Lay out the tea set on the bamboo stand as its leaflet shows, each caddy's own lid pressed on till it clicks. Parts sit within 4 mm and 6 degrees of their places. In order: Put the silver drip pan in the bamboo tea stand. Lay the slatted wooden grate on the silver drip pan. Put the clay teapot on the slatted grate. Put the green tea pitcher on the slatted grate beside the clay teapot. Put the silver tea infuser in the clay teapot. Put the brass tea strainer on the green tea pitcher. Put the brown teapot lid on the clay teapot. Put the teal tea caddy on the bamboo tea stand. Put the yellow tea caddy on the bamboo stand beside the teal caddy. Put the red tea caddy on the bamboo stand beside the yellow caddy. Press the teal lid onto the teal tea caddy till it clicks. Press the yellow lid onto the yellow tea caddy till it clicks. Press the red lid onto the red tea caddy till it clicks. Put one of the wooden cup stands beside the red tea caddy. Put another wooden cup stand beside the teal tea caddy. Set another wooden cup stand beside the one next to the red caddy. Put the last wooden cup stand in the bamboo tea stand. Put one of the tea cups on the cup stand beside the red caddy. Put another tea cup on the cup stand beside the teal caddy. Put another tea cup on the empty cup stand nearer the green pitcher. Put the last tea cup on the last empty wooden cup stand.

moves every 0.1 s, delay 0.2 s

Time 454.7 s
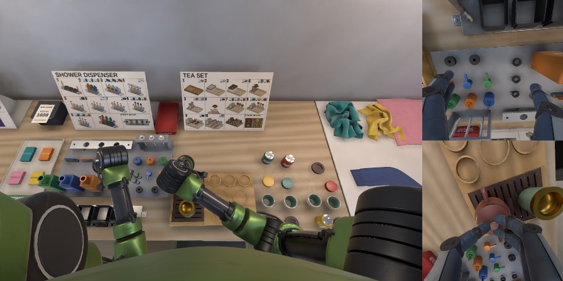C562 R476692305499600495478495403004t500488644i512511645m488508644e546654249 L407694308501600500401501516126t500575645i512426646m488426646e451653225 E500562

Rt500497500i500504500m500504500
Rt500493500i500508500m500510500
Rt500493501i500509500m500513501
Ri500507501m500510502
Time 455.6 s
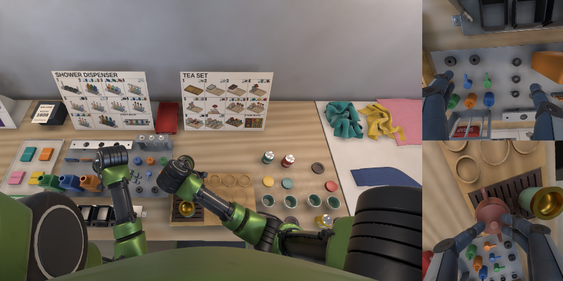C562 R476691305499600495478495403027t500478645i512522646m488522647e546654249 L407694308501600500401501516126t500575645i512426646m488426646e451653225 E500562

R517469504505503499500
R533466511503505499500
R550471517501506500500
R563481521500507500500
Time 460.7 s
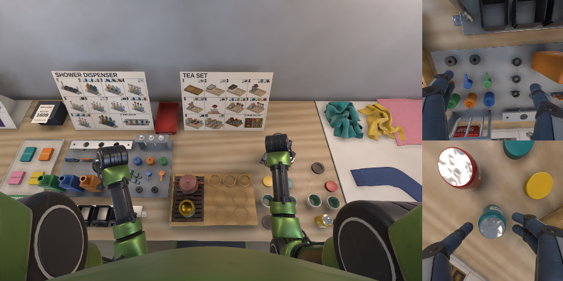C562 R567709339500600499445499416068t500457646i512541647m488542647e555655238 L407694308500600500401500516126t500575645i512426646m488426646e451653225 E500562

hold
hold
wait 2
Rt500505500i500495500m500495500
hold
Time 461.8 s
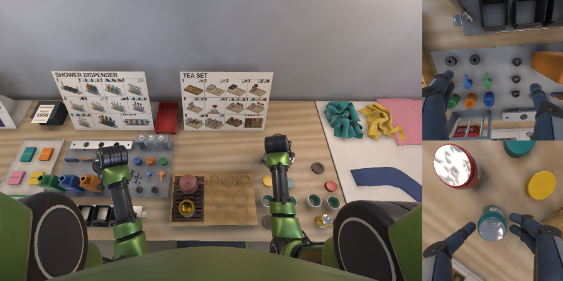C562 R567710339500600500445499416057t500462646i512536647m488536647e555655238 L407694308500600500401500516126t500575645i512426646m488426646e451653225 E500562

Rt500505500i500495500m500495500
Rt500505500i500495500m500495500
Rt500506500i500494500m500495500
Rt500500499i500499500m500495500
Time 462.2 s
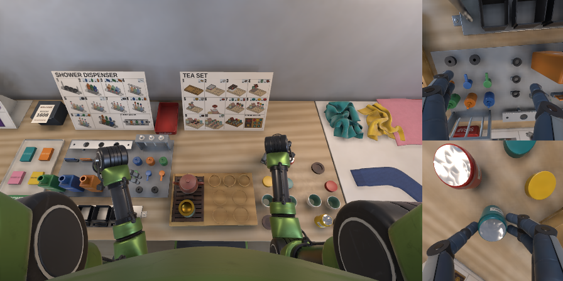C562 R567710339500600500445499416047t500468646i512531647m488531647e555655238 L407694308500600500401500516126t500575645i512426646m488426646e451653225 E500562

Rt500505499i500496499m500497500
Rt500515496i500489497m500490498
Rt500524492i500483495m500485495
R500497499t500525491i500481494m500482494 L504498499500501501500
R500493499501500499500i500479494m500481494 L510496499500503501500
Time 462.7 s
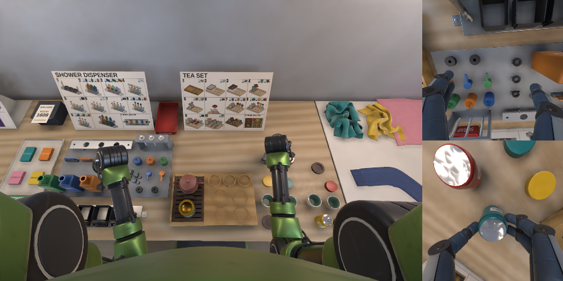C562 R567710339500600500445499416041t500470646i512529647m488528647e555655238 L407694308500600500401500516126t500575645i512426646m488426646e451653225 E500562

R496484500 L522492499500508501500
R490474503 L536487498500513500500
R481465509 L549482498500518500500
R470461516 L556479498500520499500
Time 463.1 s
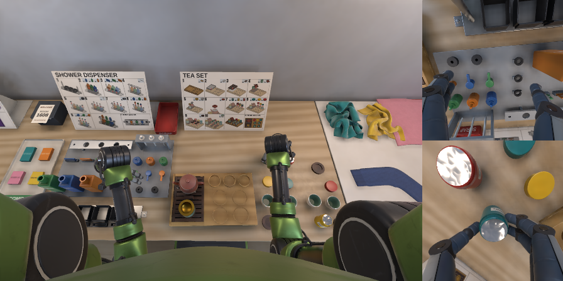C562 R567709339500600500445500416039t500472645i512529647m488528647e555655238 L410693308500600500402500519126t500575645i512426646m488426646e450652223 E500562

R461459521 L559479499500521499500
R455460523500501500500 L559479499500521499500
R454461524 L552482499500519499500
R454463523 L541485498500515499500
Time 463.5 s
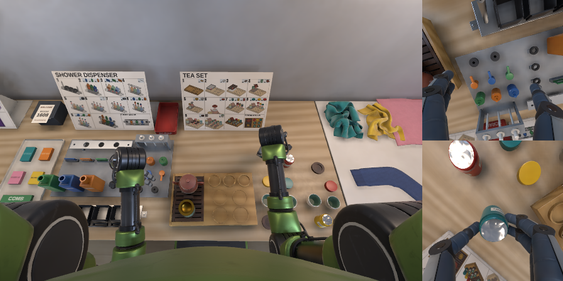C562 R559697343501600501445501416039t500472645i512529647m488528647e555655243 L426687308499600500408499539126t500575645i512426646m488426646e445651218 E500562

R459467521 L527490498500510499500
R467474516
R478483510
hold
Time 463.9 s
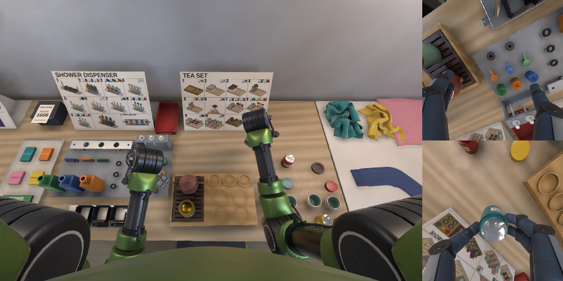C562 R544685351501600501445501417039t500472645i512529647m488528647e553654255 L440682308499600500417499555126t500575645i512426646m488426646e440651217 E500562

R496496501 L501499499
hold
hold
hold
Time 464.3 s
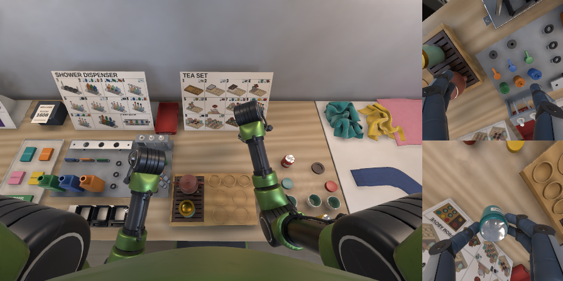C562 R539681353501600500444501417039t500472645i512529647m488528647e551653259 L442681308499600500418500557126t500575645i512426646m488426646e439651217 E500562

hold
B494498500
B484494500
B472489500
B461486500
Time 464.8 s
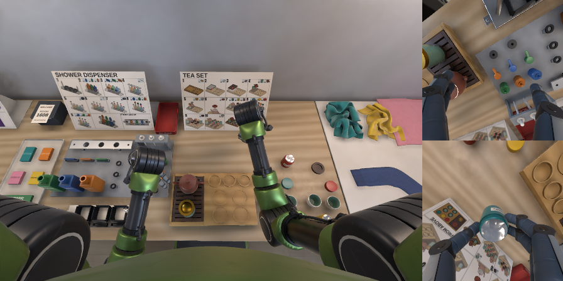C562 R539681353501600500445500417039t500472645i512529647m488528647e551653259 L442681308500600500418500557126t500575645i512426646m488426646e439651217 E500562

B451482499
B444480499
B440478499
B438477500
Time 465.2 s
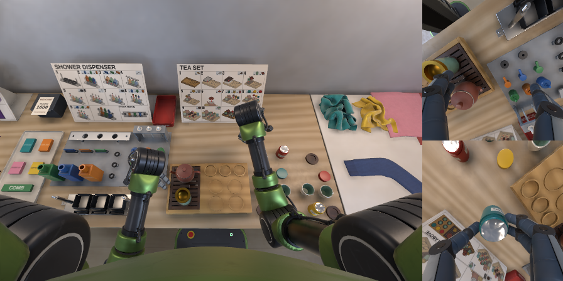C562 R539681352501600500445501417039t500472645i512529647m488528647e551653258 L442681307500600500418500557126t500575645i512426646m488426646e439651215 E500562

B438476500
B440477499
B444480499
B450482499
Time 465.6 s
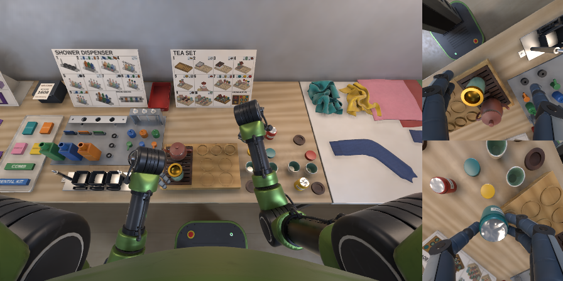C562 R539681354501600500445501417039t500472645i512529647m488528647e551653260 L442681308500600500418500557126t500575645i512426646m488426646e439651218 E500562

B459485500
B469489500
B481493500
hold
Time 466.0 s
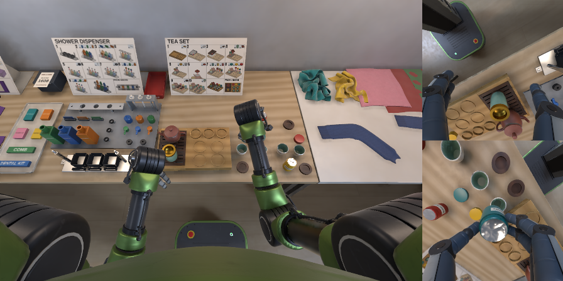C562 R539681354500600501445501417039t500472645i512529647m488528647e550653261 L442681309499600500418499557126t500575645i512426646m488426646e439651219 E500562

hold
R499501503
hold
Rt500522492i500479493m500480493
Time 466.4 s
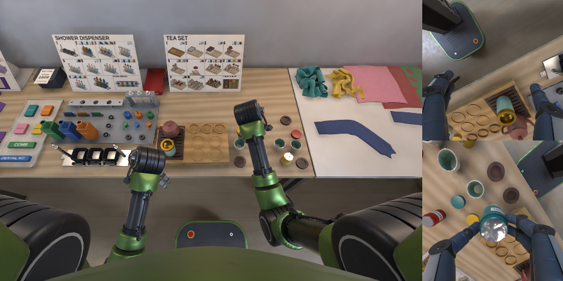C562 R539681354500600501445501417039t500472645i512529647m488528647e550653261 L442681309499600500418499557126t500575645i512426646m488426646e439651219 E500562

hold
hold
hold
hold
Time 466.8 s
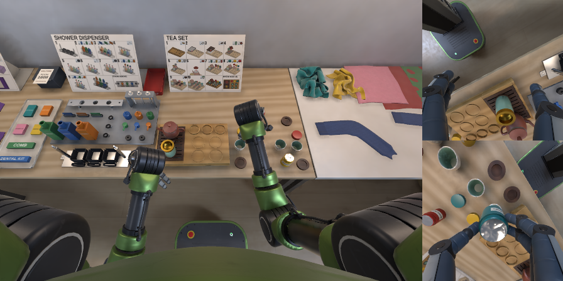C562 R539681353501600500445501417039t500472645i512528647m488527646e551653259 L442681308500600500418500557126t500575645i512426646m488426646e439651217 E500562

hold
hold
hold
hold
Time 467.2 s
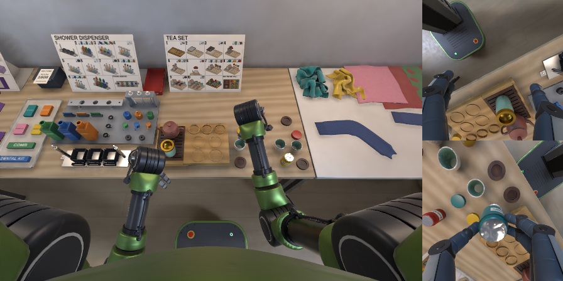C562 R539681354501600500445501417039t500472645i512528646m488527646e551653260 L442681308500600500418500557126t500575645i512426646m488426646e439651217 E500562

R499499500
R495501504
R488504510
R477509519500499500500
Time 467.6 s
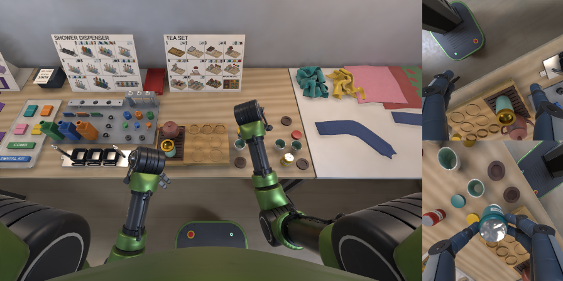C562 R539681354501600500445501417039t500472645i512528646m488527646e551653260 L442681308500600500418500557126t500575645i512426646m488426646e439651218 E500562

R466513527500498500500
R457516534500497501500
R453517537
R453517538500498501500
